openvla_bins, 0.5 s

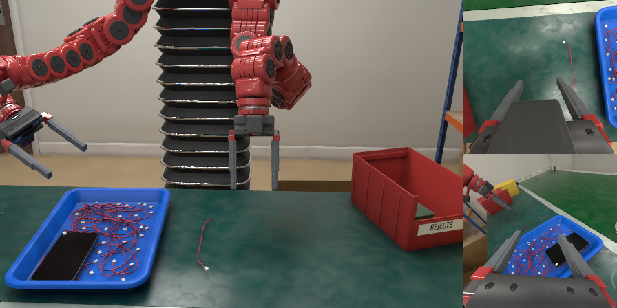R -328 8 925, 82 54 -20, -53 57 -62, 80. L 46 60 963, 0 100 -5, -100 0 1, 72. Camera 524, 0 -93 -37

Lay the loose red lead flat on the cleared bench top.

128 128 128 128 128 128 255 64 157 129 135 139 133 229
